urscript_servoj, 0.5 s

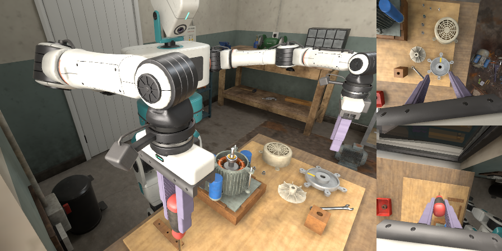R joints 117 33 -117 59 -65 92 101, 581 -302 260, 0 0 -100, -98 -17 0, 28. L joints 98 34 -93 55 95 -96 44, 601 309 193, 0 -1 -100, -40 92 0, 62. Torso joints 389. Base. Camera 806 -425 597, -72 49 -49, 57 82 -2
servoj([2.0405, 0.5736, -2.0334, 1.0287, -1.1386, 1.6132, 1.7701]) # right
rq_move(198) # right
servoj([1.7162, 0.5921, -1.6169, 0.9535, 1.6557, -1.6693, 0.7720]) # left
rq_move(132) # left
set_torso([0.389])
set_base([0.000, 0.000, 0.0000])

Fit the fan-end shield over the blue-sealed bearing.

rq_move(254) # right
servoj([1.5202, 0.5979, -1.6687, 0.9617, 1.6072, -1.4396, 0.7722]) # left
set_base([0.000, 0.000, -0.0005])
